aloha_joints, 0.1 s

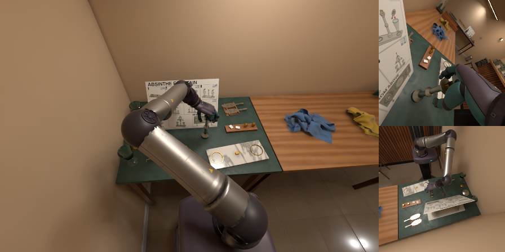R joints -52 65 -63 84 14 72 91, 537 10 158, -14 -7 -99, -12 -99 9, 53, tips 15 13 124, 24 81 126, 6 81 125, -10 40 67, -21 39 60. Torso joints 778. Base. Camera 17 149 795, 61 -5 -79, -8 -100 0
[-0.905, 1.131, -1.101, 1.462, 0.253, 1.249, 1.581, 0.55, 0.015, 0.013, 0.124, 0.024, 0.081, 0.126, 0.006, 0.081, 0.125, -0.010, 0.040, 0.067, -0.021, 0.039, 0.060, 0.778, 0.000, 0.000, 0.000]

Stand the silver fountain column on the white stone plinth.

[-0.905, 1.131, -1.101, 1.462, 0.253, 1.249, 1.581, 0.45, 0.015, 0.018, 0.124, 0.024, 0.076, 0.126, 0.006, 0.076, 0.125, -0.010, 0.040, 0.066, -0.021, 0.039, 0.059, 0.778, 0.000, 0.000, 0.000]
